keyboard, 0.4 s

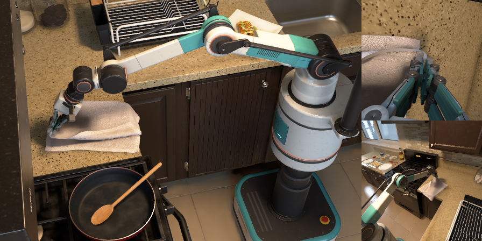R -458 1445 1269, -53 84 -10, -85 -53 5, 4. Camera 2446, 0 74 67, 100 -1 0

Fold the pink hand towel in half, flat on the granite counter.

> a3 f20 s8 k1 j2 x1
